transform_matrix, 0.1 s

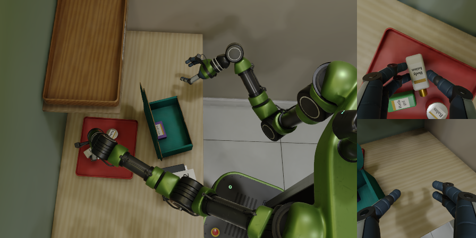R 561 -358 972, 74 0 -67, 0 -100 0, 62, tips 0 -40 145, 12 39 146, -12 39 146. L 800 96 894, 20 15 -97, 61 -79 0, 31, tips 0 27 145, 12 -25 146, -12 -16 147. Base. Camera 389 442 2468, 8 -36 -93, -93 -35 6
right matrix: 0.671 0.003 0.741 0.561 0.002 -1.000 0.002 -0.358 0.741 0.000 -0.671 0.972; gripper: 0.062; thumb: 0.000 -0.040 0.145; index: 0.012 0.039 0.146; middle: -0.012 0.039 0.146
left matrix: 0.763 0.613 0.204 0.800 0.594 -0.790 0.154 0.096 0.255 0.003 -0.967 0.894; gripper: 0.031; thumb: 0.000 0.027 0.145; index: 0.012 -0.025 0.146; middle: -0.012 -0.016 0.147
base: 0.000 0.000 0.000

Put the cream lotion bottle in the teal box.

right matrix: 0.671 0.003 0.741 0.561 0.002 -1.000 0.003 -0.358 0.741 0.000 -0.671 0.972; index: 0.012 0.039 0.147; middle: -0.012 0.039 0.147
left matrix: 0.763 0.614 0.202 0.799 0.594 -0.790 0.155 0.095 0.255 0.002 -0.967 0.902; gripper: 0.016; thumb: 0.000 0.019 0.143; index: 0.012 -0.020 0.145; middle: -0.012 -0.006 0.144
